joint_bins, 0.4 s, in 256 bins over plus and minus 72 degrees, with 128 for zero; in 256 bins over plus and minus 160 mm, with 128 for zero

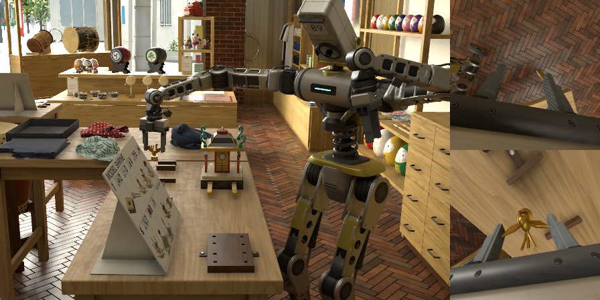R joints 93 62 -113 53 -76 75 -40, 478 -550 110, 1 0 -100, -49 87 -1, 67. L joints 130 70 -112 101 -83 114 -42, 378 415 328, -9 24 -97, 94 35 0, 60. Torso joints 433. Base. Camera 1583 1267 640, -61 -75 -24, -78 63 2

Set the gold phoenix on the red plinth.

128 127 128 127 128 128 128 132 128 128 128 128 128 128 128 139 128 98 130 117
